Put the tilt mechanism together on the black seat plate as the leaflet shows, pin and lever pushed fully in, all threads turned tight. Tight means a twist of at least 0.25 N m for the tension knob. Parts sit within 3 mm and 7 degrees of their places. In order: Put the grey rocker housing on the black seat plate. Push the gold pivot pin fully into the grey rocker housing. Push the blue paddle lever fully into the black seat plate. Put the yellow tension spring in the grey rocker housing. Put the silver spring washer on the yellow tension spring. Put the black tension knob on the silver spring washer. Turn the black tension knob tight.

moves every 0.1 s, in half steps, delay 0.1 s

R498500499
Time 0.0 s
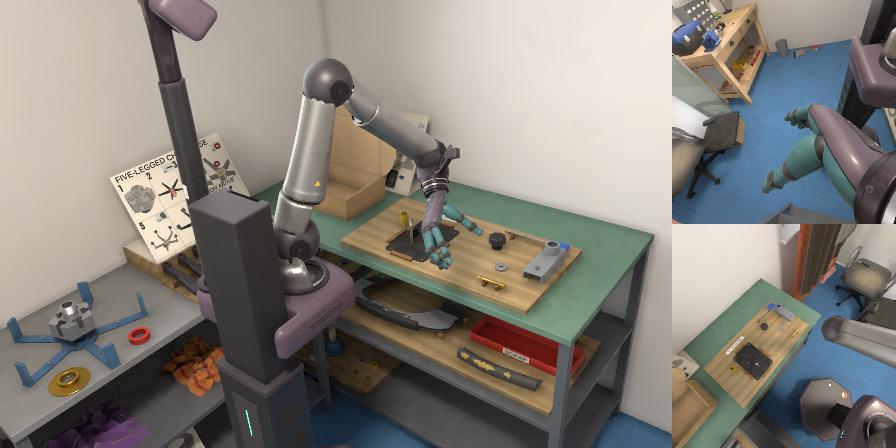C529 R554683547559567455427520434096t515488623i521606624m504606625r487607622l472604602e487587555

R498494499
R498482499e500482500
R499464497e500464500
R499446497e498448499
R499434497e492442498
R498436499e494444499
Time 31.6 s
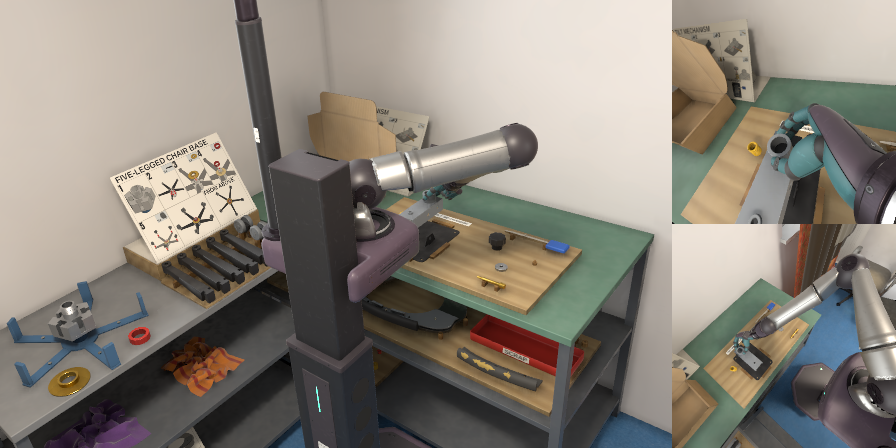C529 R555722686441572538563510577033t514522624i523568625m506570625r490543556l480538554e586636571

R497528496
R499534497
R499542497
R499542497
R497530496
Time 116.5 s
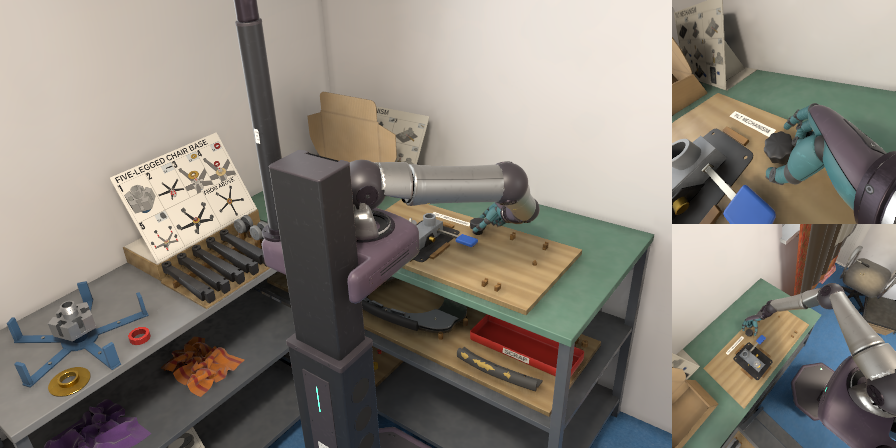C529 R594750683437570532544499590047t515504624i515590626m506543574r490541565l478540558e584663578

R531444485501480482500
R522446494501460466500
R504460505501442450500
R488476514499430440500
R479486518501426434500
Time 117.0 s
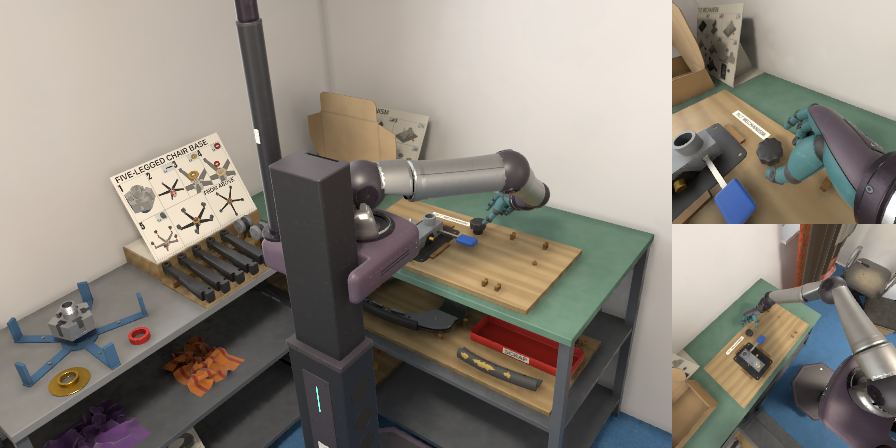C529 R599741681443579522528493596048t515504624i515590626m506544574r490540566l479540559e585655580

R476490519502424432500
R475490516502422435500
R475492516501424436500
R477494512502434444500
R481494510500450454500
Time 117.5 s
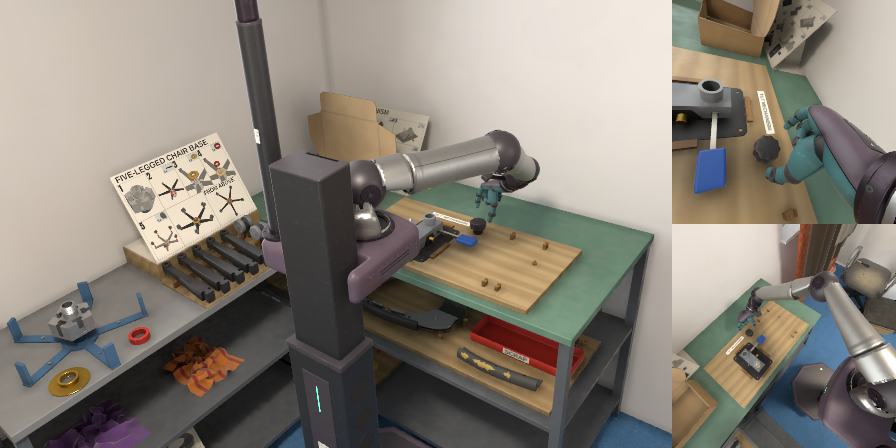C529 R596740684480598502471493595048t515504624i515590626m506544574r490540566l479540559e582647591

R488496505500468472500
R493496501501484487500
R498498499
hold
hold
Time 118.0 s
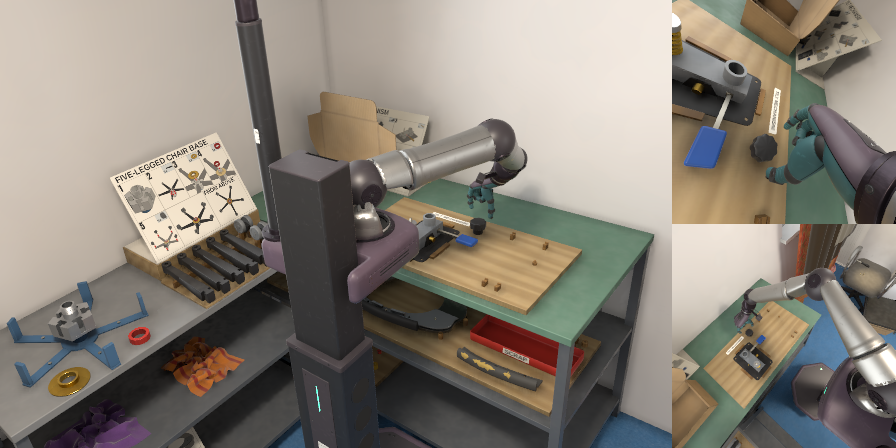C529 R595739685500600500448500586048t515504624i515590626m506544574r490540566l479540559e581642595

hold
Ri500501500m500500501
Rt500496500i502505500m499501511
Rt500490500i505509500m498510531
Rt500486499i506510500m499539546
Rt500488498i506510498m501559536
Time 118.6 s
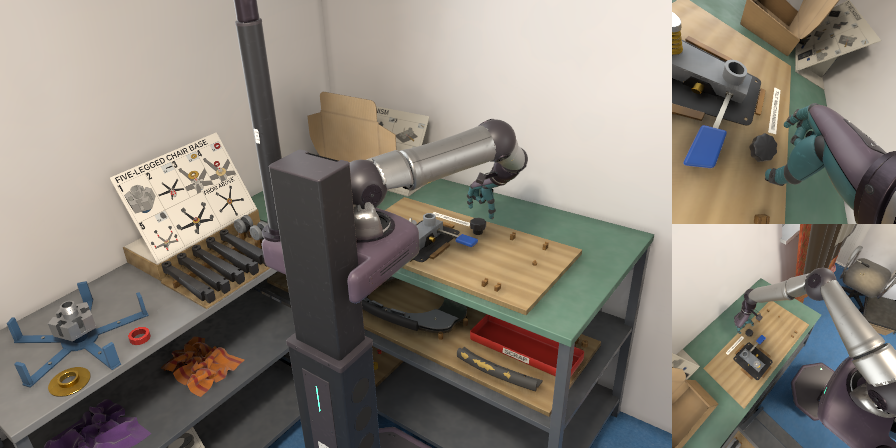C529 R595739685500600500448500586055t515499625i517595626m506545589r490540566l479540559e581642594

Ri504507499m502543517
Rm502524501
Rt500499500m500510499
hold
hold
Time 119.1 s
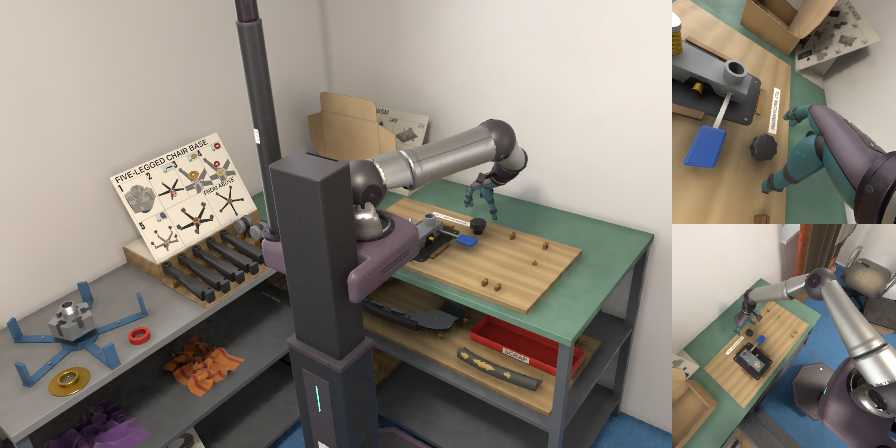C529 R595739685500600500448500586096t515487623i524606624m506603625r490540566l479540559e581642594

hold
R494520494t500511501i500485501m500488500
R489540491t500512501i500484501m500487500
R485558489t500514500i500487500m500487500
R485556489t500506500i500495500m500494500
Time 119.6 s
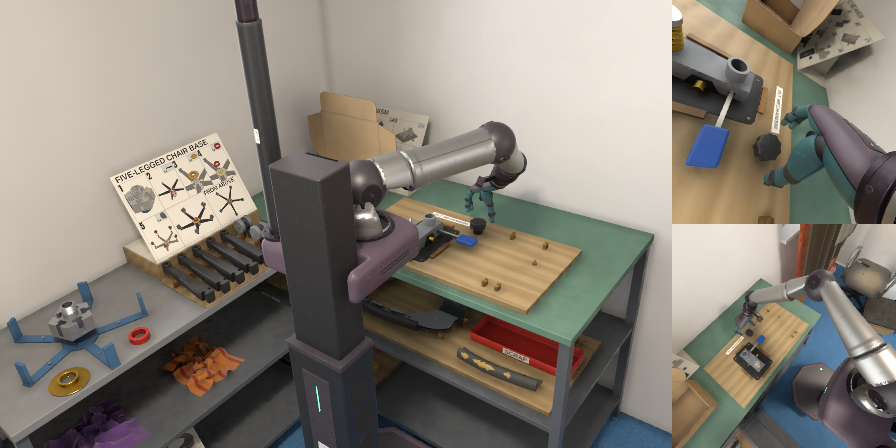C529 R594743685500600500448500586080t515498624i524591625m506594625r490540566l479540559e581644594

R489540491t500506500i500497500m500495500
Rt500505500i500497500m500498500
Rt500510500i500495500m500496500r500501498l500500499
R498500499t500501500i500500501m500498500r499500500l500499500
Ri500502500
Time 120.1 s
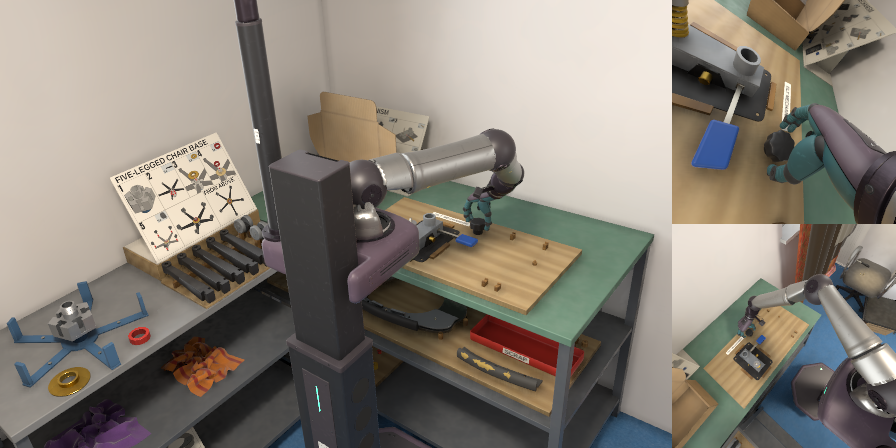C529 R592749684500600500448500586062t515510624i524585625m506587625r490540565l479540559e581648594

Rr500500501
hold
hold
Rt500513500i500488500m500488500
Ri500487500
Rt500512500i500488500m500488500
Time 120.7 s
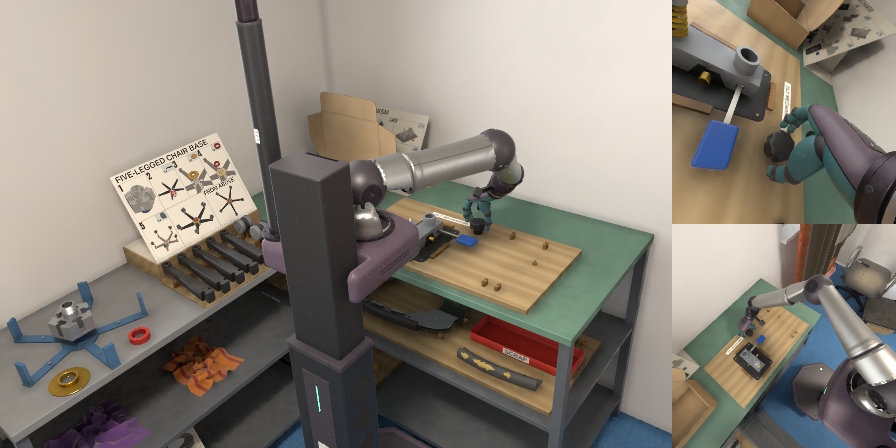C529 R592750684500600500448500586060t515509624i524584625m506584625r490540566l479539559e581648595

Rt500502500i499500500m501500500
Rt501513498i499496499m500496498r500500498l500501499
Rt502525494i499490498m500491497r500500497l501500497
Rt502529492i499486497m500487496r500500497l501500497
Rt502527493r500500497l501500497
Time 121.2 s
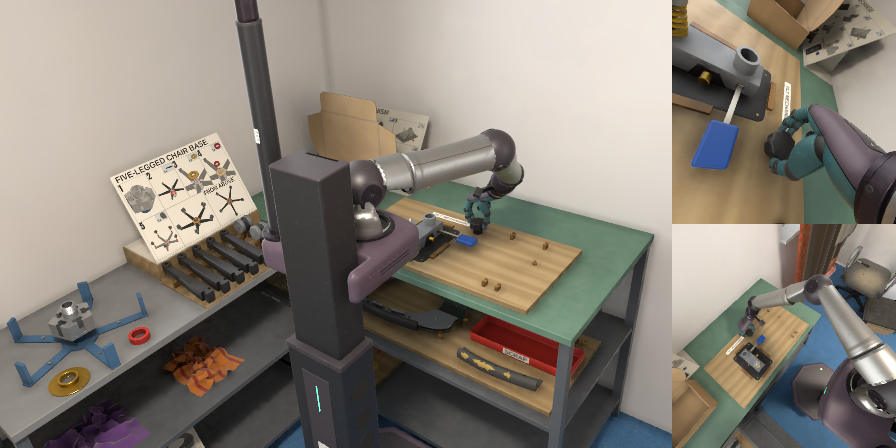C529 R592750684500600500448500586043t515519624i523577625m506577625r490540564l479539558e581648595

Rt502529492i499483497m500483496r500500497
Rr500500497l500500498
Rr500500497l500500498
hold
Ri498485497m499485495r500501497l500501498
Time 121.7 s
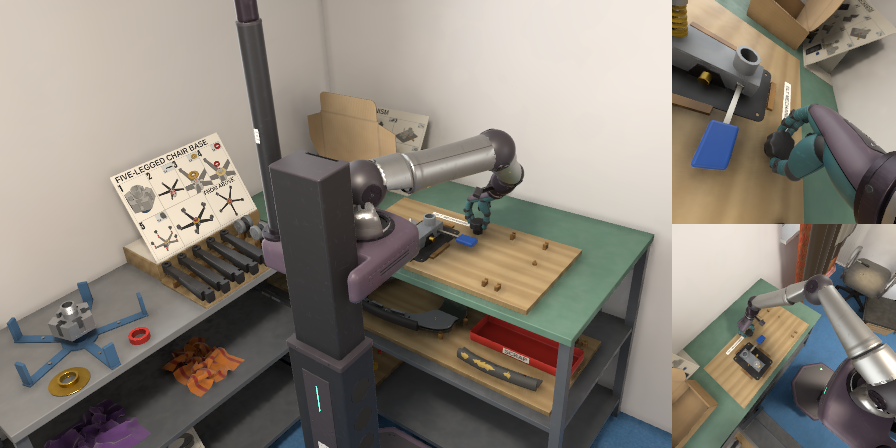C529 R592750684500600500448500586042t515519624i524575625m507576625r491540560l479539554e581648595

Rt503528492i498486497
R497494498t502520495i498490498m499489497l500501498
R493472496t502518497i499491499m499491498r499501499l500501499
R483448493500498500500t502520496m500490498
R452432484500492500500t502524495i499488498m500488497r499501499l500501499
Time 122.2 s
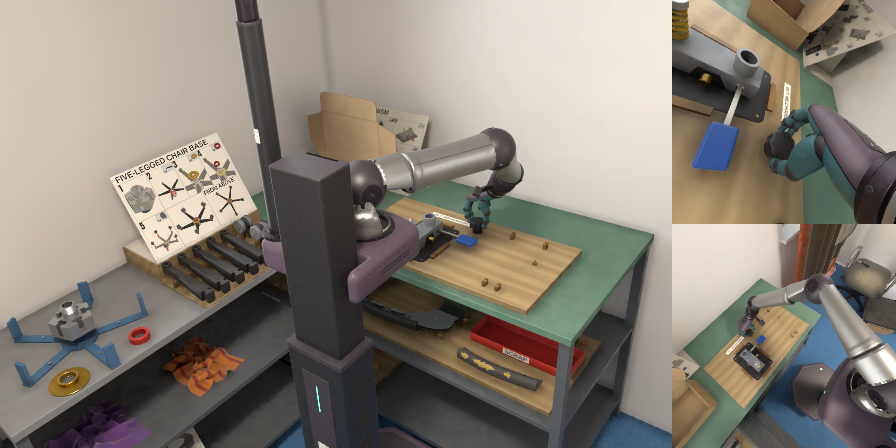C529 R592748684500600500448500586043t515518624i524575625m506576625r490541557l478541551e581648594

R414428474500486500500t503527493i498487497m500487496r500502499
R385430467500482500500t503528493i498486497m500486496
R374432463500480500500
R370434461500480500500
R369434460500480500500
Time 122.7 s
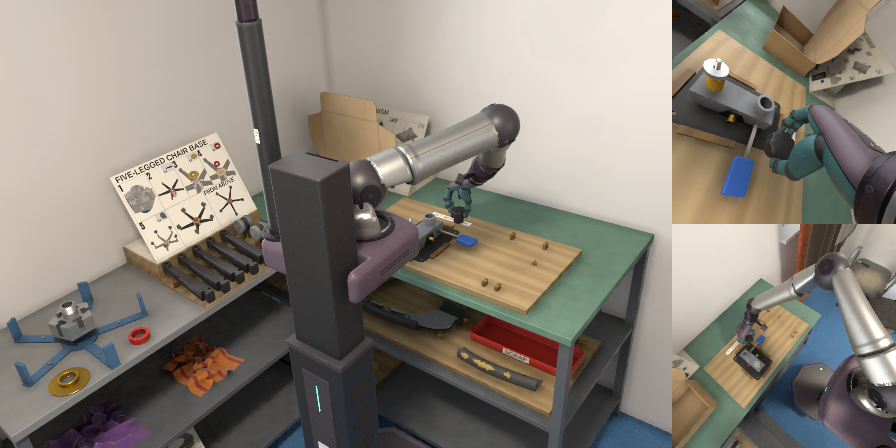C529 R573734679501600500440500580042t515518624i524575625m506576625r490543556l478542550e581631589

R369434460499478502500
R369434460499478502500
R372436462499478502500
R381442463500480500500
R407468470500486500500
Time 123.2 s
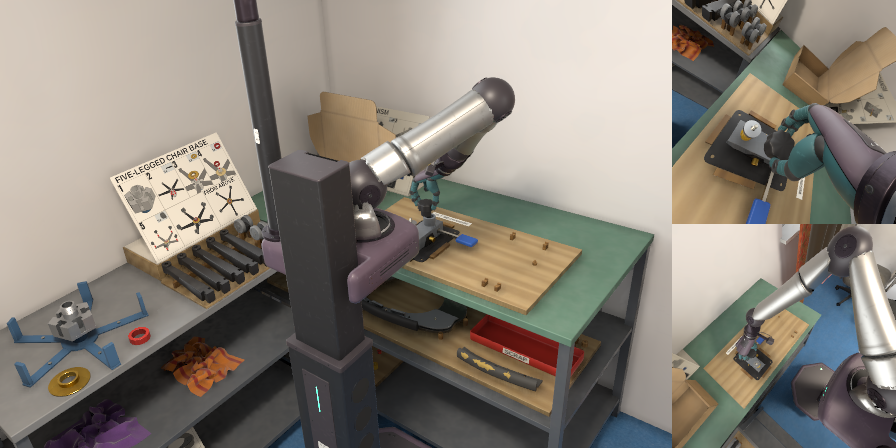C529 R547721671501600500429500570042t515518624i524575625m507576625r490543556l478542550e577614586

R438496479500490500500
R469510490
hold
hold
hold
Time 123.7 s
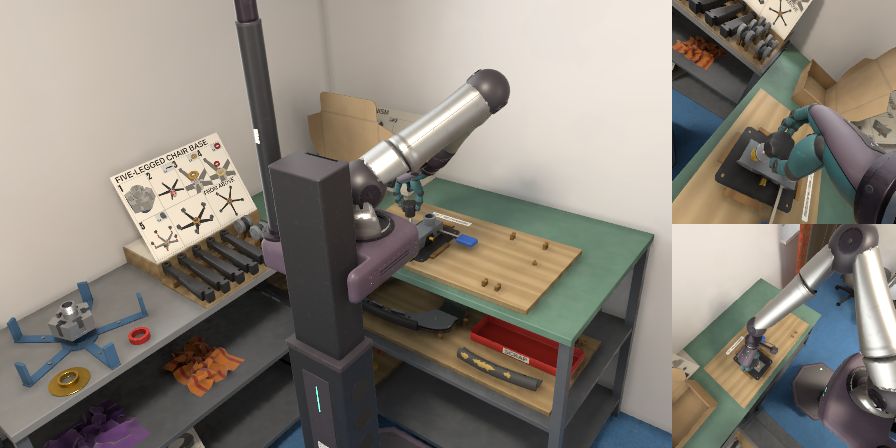C529 R537719668501600500425501566042t515518624i524575625m507576625r490543556l478542550e574609587

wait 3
R499502497
R500506496
R500510496499500502500
R502512497
R502514497
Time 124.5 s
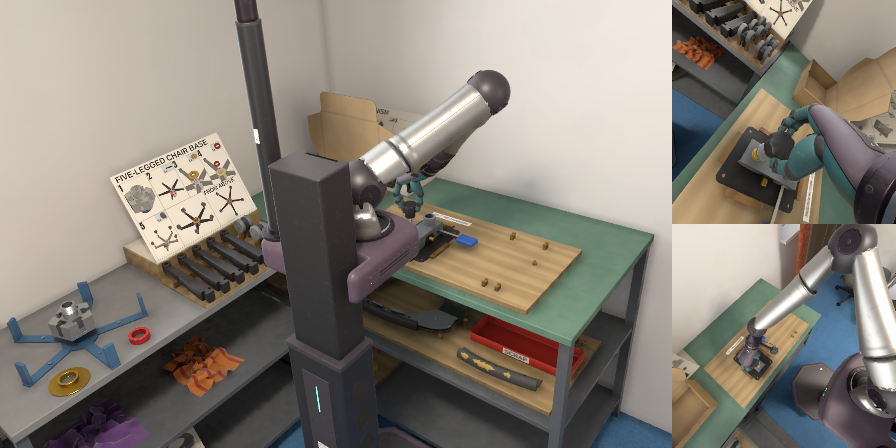C529 R537720668500600500425500566042t515518624i524575625m507576625r490543556l478542550e574610587

R501514498
R499514497
R498512499
R499512497
R499510497
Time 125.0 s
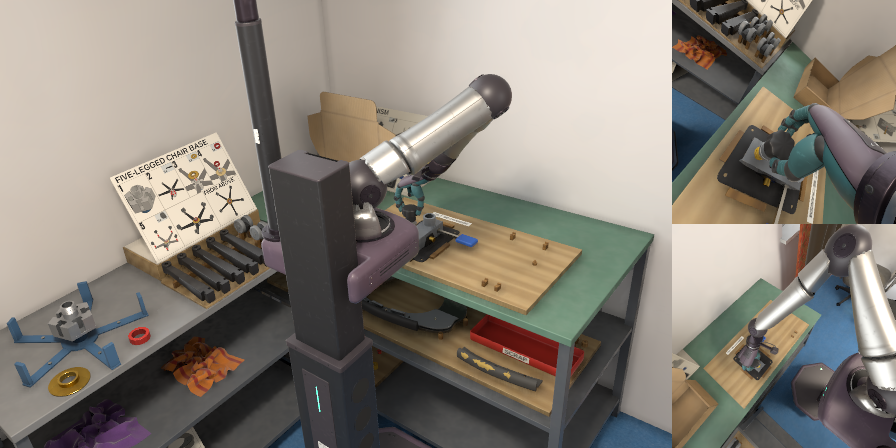C529 R537723668500600499425500566042t515518624i524575625m507576625r490543556l478542550e575613588

R499508497
hold
R499498497
hold
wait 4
R498500499500544500500
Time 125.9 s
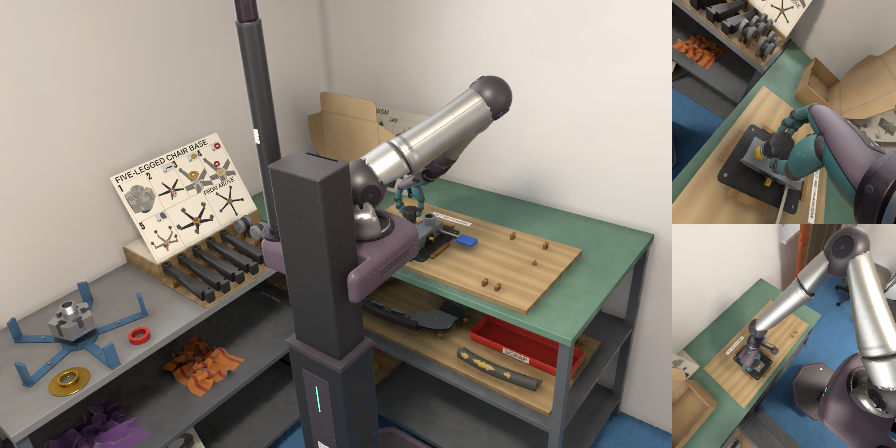C529 R537724668500600500425500566042t515518624i524575625m507575625r490543556l478542550e576614588

R497500498500588500500
R497500498500624500500
R496500500500636500500
R497500501500642500500t504527493i499488498m499487496e375412604
R498500499499642497500e364432616
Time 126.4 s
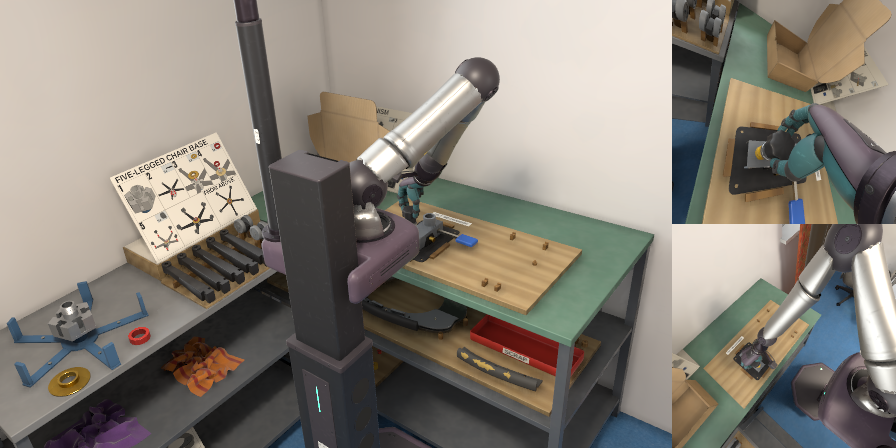C529 R537724668499600499471500596042t514518624i524574625m507575625r490543556l478542550e567602594

R501500498500642496500
R501498498498642495500e369474605
R501498498497642496500
R501498498497642496500
R501500498498642499500t505527493i498490498m500489497e435526567
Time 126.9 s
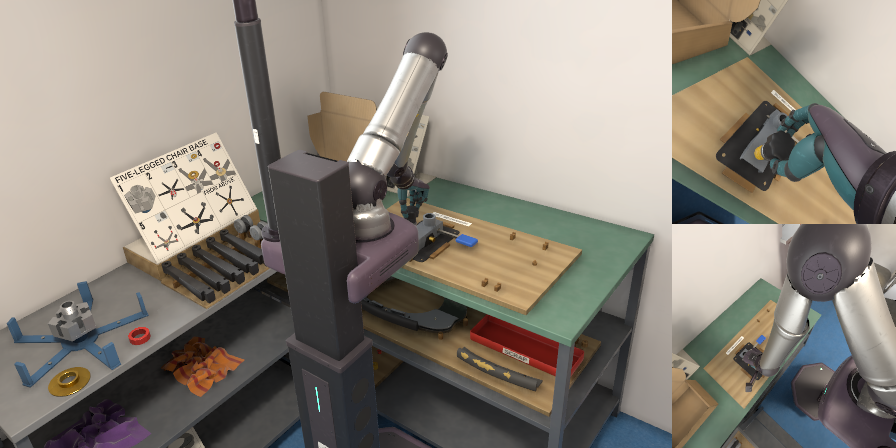C529 R537724668499600500565500576042t514517624i524574625m506575625r490543556l478542550e542592615

R499500497498642499500
R497500496498642499500
R497500496497642501500
R497500498497642501500
R498500499497642501500
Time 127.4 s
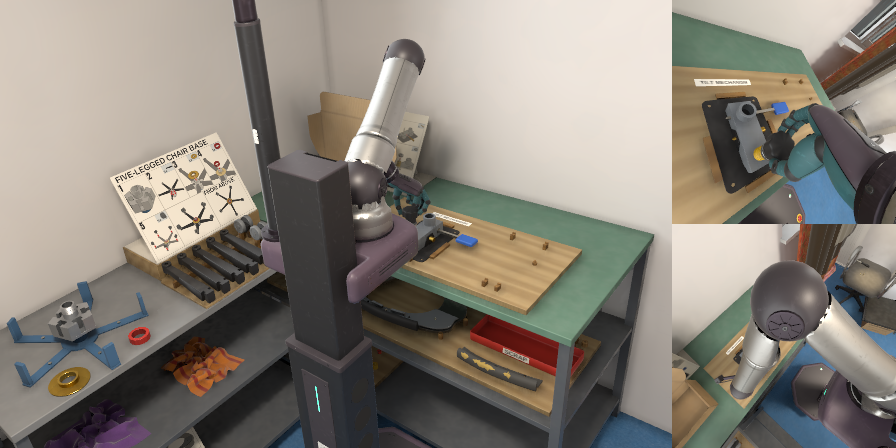C529 R537724668500600501599500487042t516517624i523574625m506574625r490543556l478542550e533599626

R498500499497642501500
R498500499499642502500
R499500497500642500500
R499500497500642500500
R499500497500642500500e587564476
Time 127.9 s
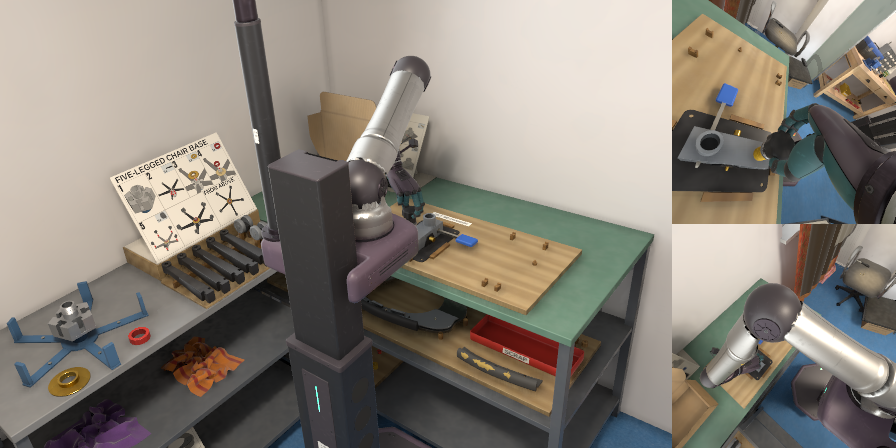C529 R537724668500600500543500410042t516518624i524575625m506575625r490543556l478542550e538611631

R501500498499636502500t502527493i499488498e611570454
R501500498501600503500e597558454
hold
hold
hold
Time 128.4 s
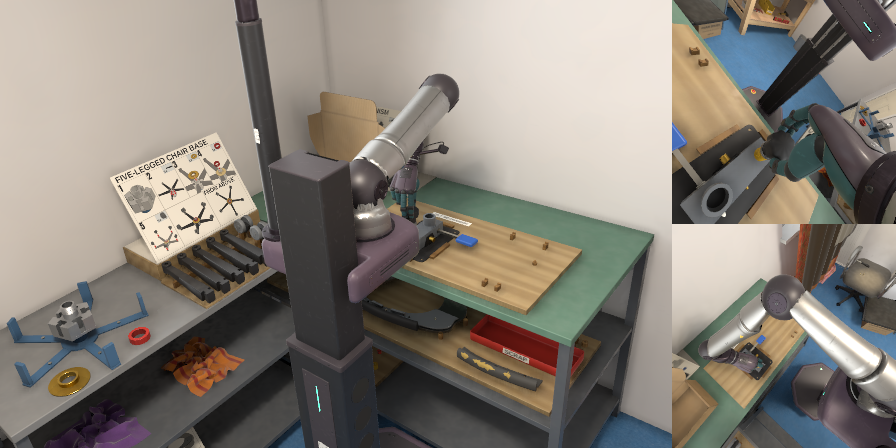C529 R537725668500600499464500407042t515518624i524575625m506575625r490543556l478542550e554621625

hold
hold
R499500497500494500500t501513498i499494499m500494499
R497500496500482500500t500499500i500499500m500499500
R497500496500444500500t500498500i500502500m500502500
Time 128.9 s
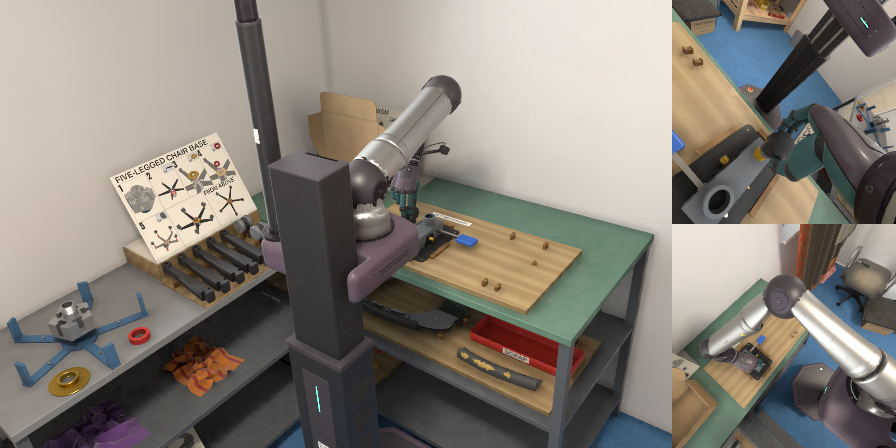C529 R537725668500600500463500407043t516517624i524575625m506575625r490543556l478542550e555622625

R499500497500406500500t499497500i500504500m500504500
R499500497500376500500t499495500i500507500m500507500r500499502l500499501
R499498497500364500500t499496500i500504500m500504500r500497503l500499503
R501496498500360500500t499498500r500499505l501498506
R502496497500358500500r500499504
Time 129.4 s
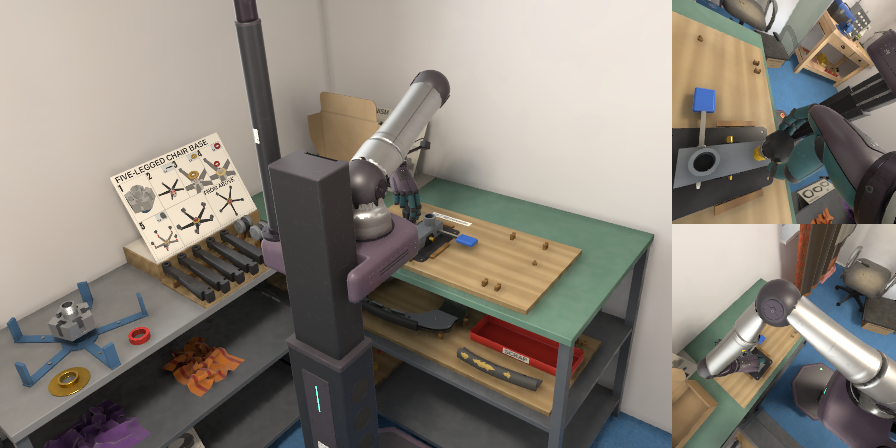C529 R537725668500600500532500405055t515511624i524581625m506581625r490541558l478540553e548619628

R501496498500358500500t500501500l500500502
R501496498500360500500r500500502l500500502
R499498497501360498500r500500502
R499498497501360498500r500500502
R499498497502360501500r500500502l500500502
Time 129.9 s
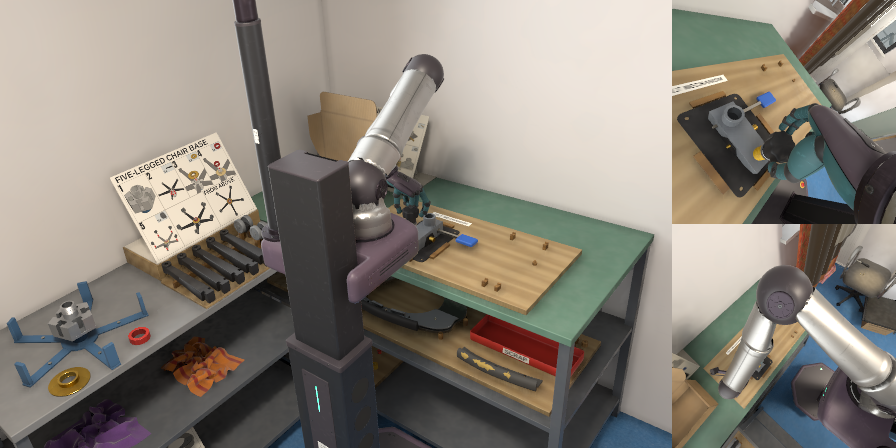C529 R537725668500600499597500476055t515512624i524581625m506581625r490541563l478539557e544608626

R499498497502360501500r500500502
R499498497502360501500r500500502
R498498495500360500500l501500501e545464429
R498498495500360500500
R498498495502360501500
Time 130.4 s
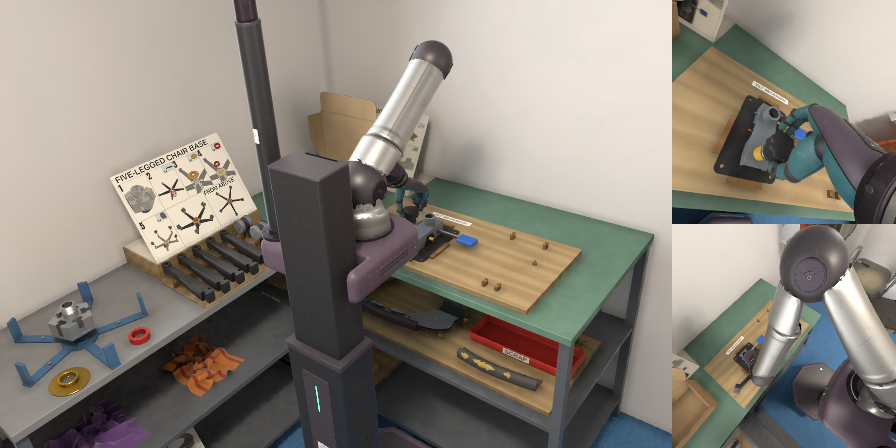C529 R537725668500600499573500568055t515512624i524581625m506581625r490541566l479539560e548598615

R498498495501360503500e583506406
R500498496501360503500
R502498497501360503500
R505498496502360501500
R507498495502360501500
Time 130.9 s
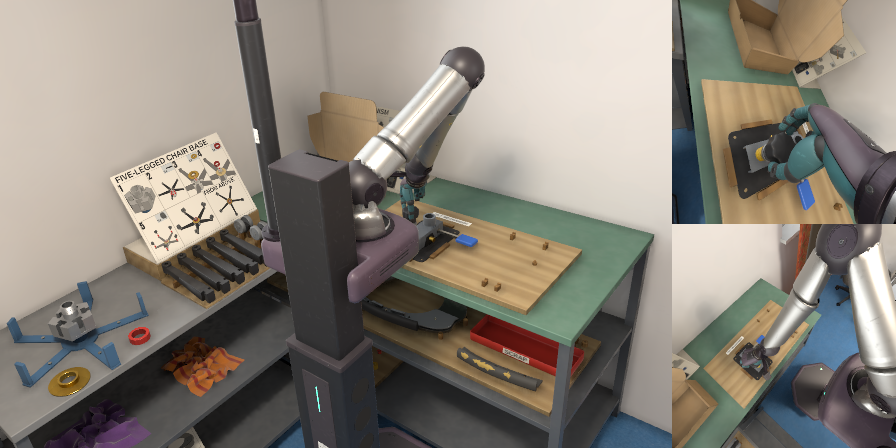C529 R536725668500600499483501599055t515512624i524581625m506581625r490541566l479539560e562599598

R507498495502360501500e563584469
R506498497501360503500e545586502
R505498498501360503500
R503498499501360503500
R503498499499362502500
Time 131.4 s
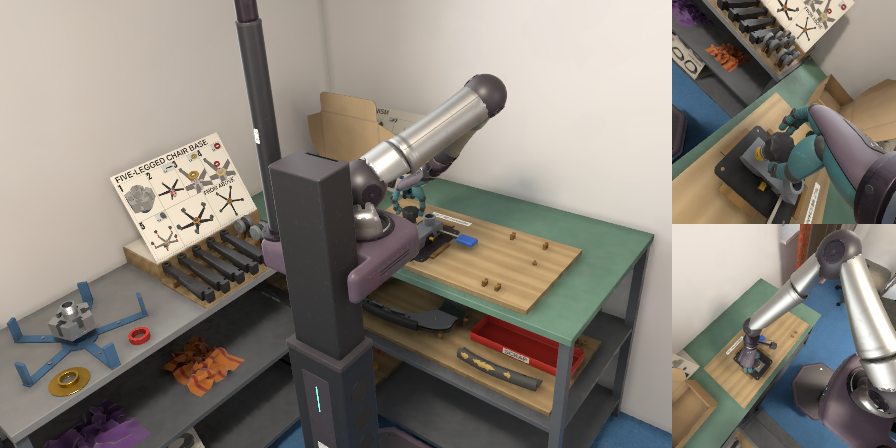C529 R537725668501600500408501539055t515512624i524581625m506581625r490541566l479539560e574614593

R503498499499362502500
R502498501497362501500
R500498500497360501500
R500498500497368501500
R498498499497404501500
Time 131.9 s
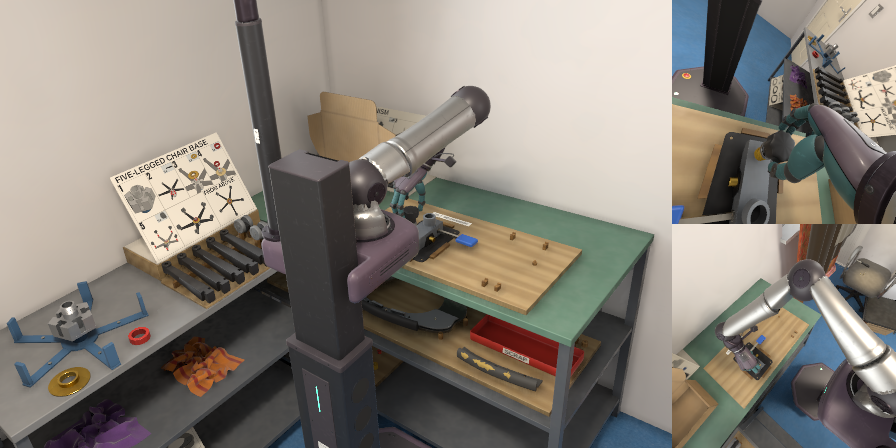C529 R537725668500600500417500445055t515512624i524581625m506581625r490541566l479539560e569626610

hold
hold
R501498498
R500498500500498500500
hold
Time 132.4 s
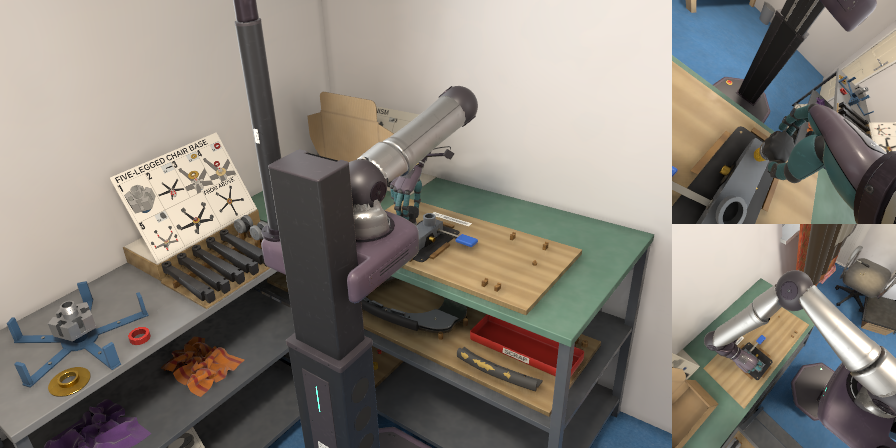C529 R537725668500600499439499421055t515512624i524581625m506581625r490541566l479539560e563628618

hold
hold
R500498496500508500500t500510500i500495500m500490500
R500498496500520500500
R500498496501556498500t500505500i500495500m500495500
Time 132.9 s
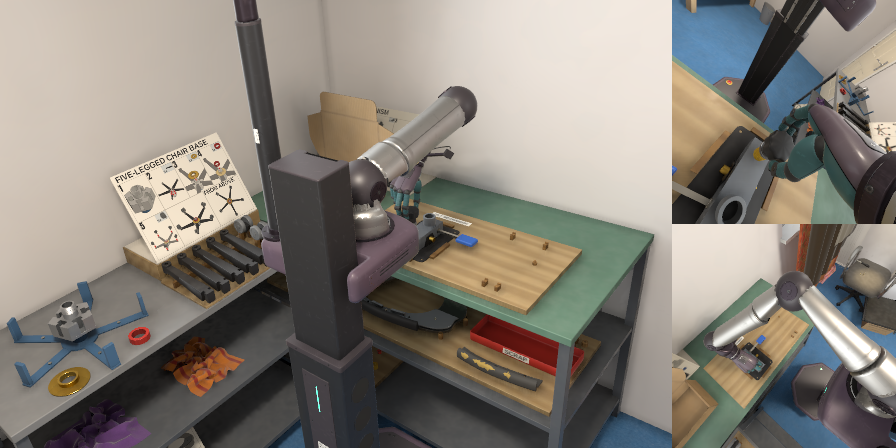C529 R537725668500600499438499422046t515516625i524579625m506576625r490541566l479539560e563628619

R499500497501594498500t500498500i500495500m500500499
R502498497500624500500i500495500
R502498497502638501500t502513498i499496499m500494498r500500499l500500499
R503496499502642501500t503527494i498492498m500488497r500500497l500500497
R500496500502642501500t504534491i498487497m499483496
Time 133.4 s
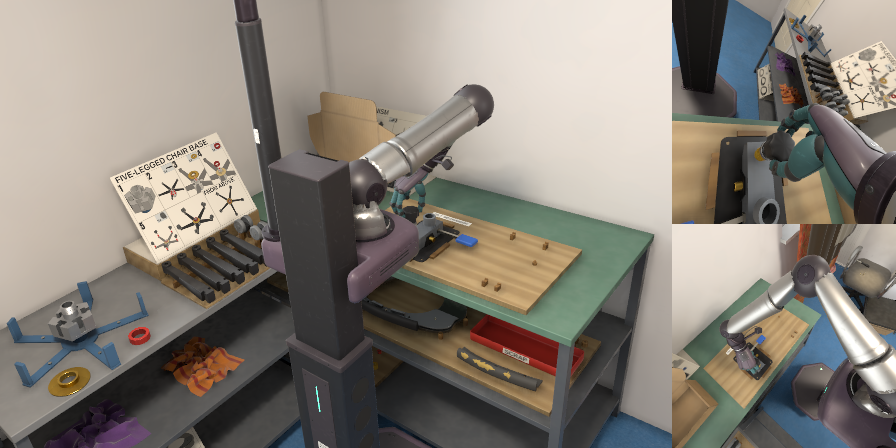C529 R537725668501600499402500480043t514516624i524574625m506575625r490541565l479539559e570624607

R500496500502642501500t503532491i498486497m499483495r500500497l501500497
R501496498502642501500t502532491i498485497r500500497
R501496498500642500500i498486497l501501498
R501498498500642500500t502528493i499488498m500485496r500500497l500500498
R500498500500640500500t502527493i499489498m500486496l500500498
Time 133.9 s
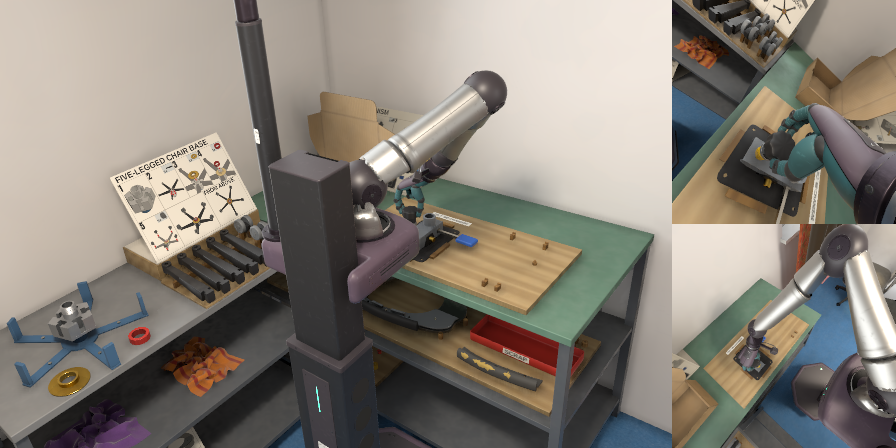C529 R537725668500600499431501572042t514517624i524574625m506574625r490541561l479540555e573611592

R500498500501640498500r500501497l500500498
R501498498501640498500t502525494i499491498m500487496l500501498e411436576
R501498498500640496500t502523495i499492498m500488497r499501498e403452590
R502498497499640497500t503522496r499501498l500501499
R500498496497640496500i499493499m500489497l500501499
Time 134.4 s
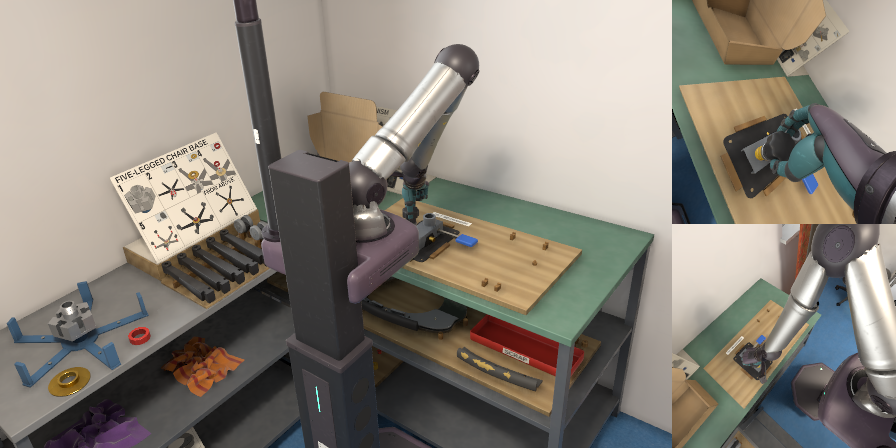C529 R537725668498600500523500597042t513517624i524573625m506574625r490542557l479541552e560598601

R500498496497640496500r500501499e414500592
R499498497497640496500t502523495m500488497
R497498496497640496500t502524495i499492499
R497498496498640499500
R497498496498640499500e480552555
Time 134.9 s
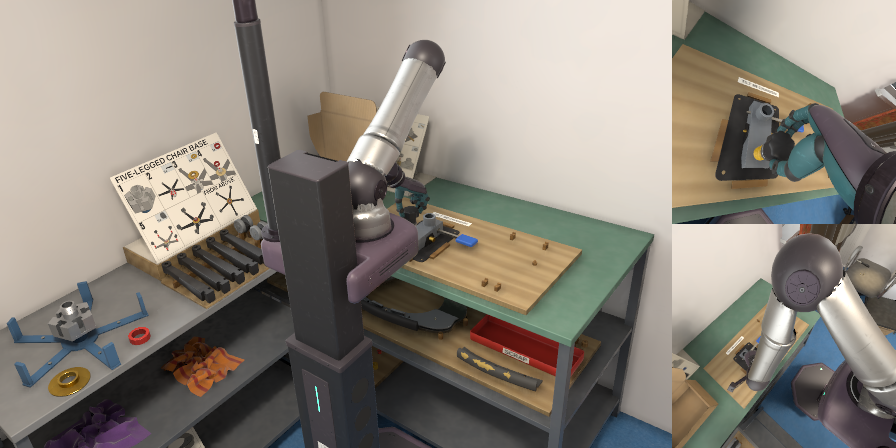C529 R538725668500600500594500534042t515517625i524573626m507574625r490543556l478542551e544598618

R497498496497640501500
R497498498497640501500t501522495
R497498498497642501500
R497498498500642500500
R497498498500640500500
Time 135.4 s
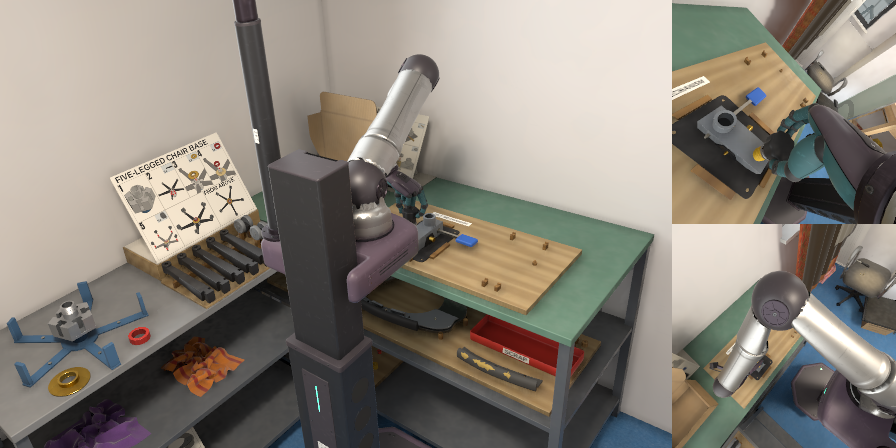C529 R537725668500600500580500440042t515516624i524573626m507574625r490543556l478542551e542609628

R498498499500640500500
R498498499499640502500
R498498499501640503500
R497498501502634501500e566542468
R499498502502596501500
